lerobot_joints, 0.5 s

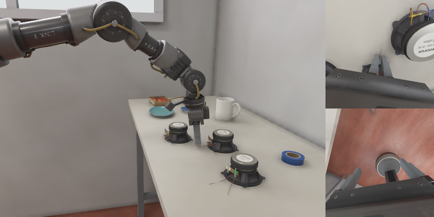R joints 135 -17 -129 74 -46 54 -172, 523 69 1065, 0 0 -100, 0 -100 0, 110. L joints 117 46 147 58 20 42 169, 472 767 863, 11 6 -99, -46 89 0, 8. Torso joints 668. Camera 790 46 1192, -52 81 -27, 84 54 1
{"right_j1.pos": 134.6, "right_j2.pos": -16.9, "right_j3.pos": -129.3, "right_j4.pos": 74.4, "right_j5.pos": -46.1, "right_j6.pos": 54.1, "right_j7.pos": -172.0, "right_grip.pos": 100, "left_j1.pos": 117.0, "left_j2.pos": 46.3, "left_j3.pos": 147.4, "left_j4.pos": 58.4, "left_j5.pos": 20.1, "left_j6.pos": 41.8, "left_j7.pos": 169.2, "left_grip.pos": 7, "t1.pos": 667.9}

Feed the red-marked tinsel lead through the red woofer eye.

{"right_j1.pos": 134.6, "right_j2.pos": -16.9, "right_j3.pos": -129.3, "right_j4.pos": 74.4, "right_j5.pos": -46.1, "right_j6.pos": 54.1, "right_j7.pos": -172.0, "right_grip.pos": 100, "left_j1.pos": 115.9, "left_j2.pos": 46.4, "left_j3.pos": 147.9, "left_j4.pos": 58.5, "left_j5.pos": 20.3, "left_j6.pos": 40.9, "left_j7.pos": 169.1, "left_grip.pos": 8, "t1.pos": 667.9}
